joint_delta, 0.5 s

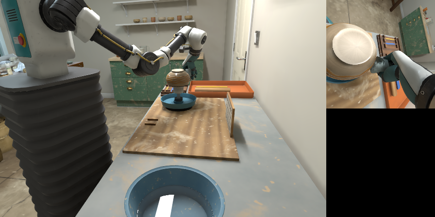R joints 43 19 73 39 -102 -74, 575 -333 154, 11 -25 -96, 31 93 -21, 0, tips 16 46 121, 22 59 125, 4 56 125, -13 51 122, -28 54 109. Torso joints 449. Base. Camera -405 -890 412, 73 58 -36, 60 -80 -5

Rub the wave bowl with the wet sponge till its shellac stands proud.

R563475330474498448500t502521489i498483493m500492496 B500500500
